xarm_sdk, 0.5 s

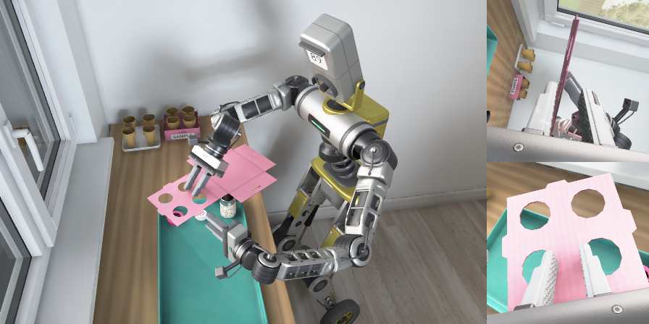R 587 40 275, 67 18 -72, 26 -97 0, 27. L 589 170 263, 26 -96 0, 0 0 100, 26. Base. Camera 881 898 1147, -36 -67 -65, -88 48 0
right.set_servo_cartesian([587.4, 39.7, 274.9, 179.7, -43.7, 15.3])
right.set_gripper_position(207)
left.set_servo_cartesian([589.4, 170.5, 263.4, 89.8, -0.1, 15.2])
left.set_gripper_position(198)
base.move(0.0, 0.0, 0.0)

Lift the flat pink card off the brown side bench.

right.set_servo_cartesian([587.4, 39.4, 275.0, 179.8, -43.7, 15.2])
right.set_gripper_position(186)
left.set_servo_cartesian([599.6, 134.2, 261.2, 90.0, 0.2, 14.6])
left.set_gripper_position(130)
base.move(-0.3, 0.0, 0.0)
